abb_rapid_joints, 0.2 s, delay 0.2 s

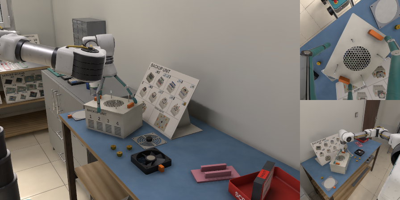R joints 76 47 -83 120 78 -91 45, 517 -154 955, 3 2 -100, 89 46 4, 175, tips 0 -80 200, 106 61 187, -106 61 188. Torso joints 416. Base. Camera -37 -1368 1463, 51 79 -35, 84 -54 1
MoveAbsJ [76.4,47.1,-82.7,119.9,78.2,-90.7,44.7], vmax, fine, tool0;
g_MoveTo 174.9;
Set_thumb [0.0,-79.9,200.0];
Set_index [106.2,61.4,187.5];
Set_middle [-105.6,61.3,187.9];
Set_torso [416.0];
Set_base [0.0,0.0,0.0];

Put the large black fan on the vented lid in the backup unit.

MoveAbsJ [78.5,47.1,-80.9,120.4,81.0,-93.0,45.1], vmax, fine, tool0;
Set_thumb [0.0,-80.5,200.3];
Set_index [106.3,61.6,187.1];
Set_middle [-106.5,61.7,187.6];
